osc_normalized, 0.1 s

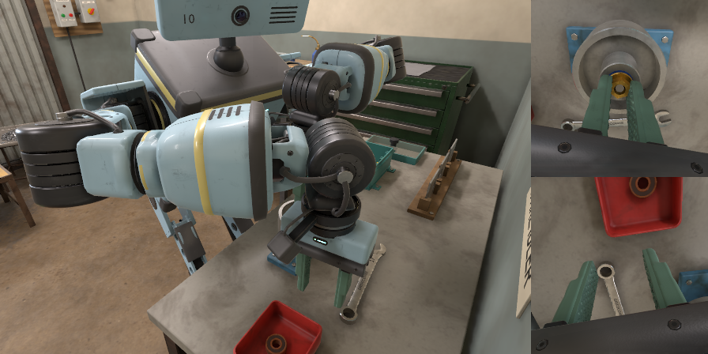R 591 -190 961, 1 0 -100, -96 -29 0, 45. L 445 -66 984, 0 0 -100, 1 100 0, 16. Base. Camera 769 -451 1323, -65 57 -50, 67 75 -1

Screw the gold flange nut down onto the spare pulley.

[0.000, 0.000, 0.000, 0.000, 0.000, 0.000, 0.18, 0.000, 0.000, 0.000, 0.000, 0.001, -0.330, 0.85, 0.000, 0.000, 0.000]
